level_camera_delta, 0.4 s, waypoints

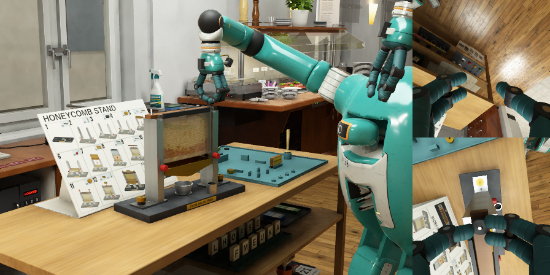R 14 202 1570, 0 100 2, 68 1 -74, 11, tips 0 -17 131, 12 12 131, -12 11 131. L 350 115 1058, -27 96 -2, -3 -3 -100, 38, tips 0 28 146, 12 -27 146, -12 -27 147. Base. Camera 480, 0 19 98, 100 0 0

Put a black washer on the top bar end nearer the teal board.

R500505499500500500489t500505497i500496498m500496498 L500500500500500500501t500500500i500500500m500500500 B500500500
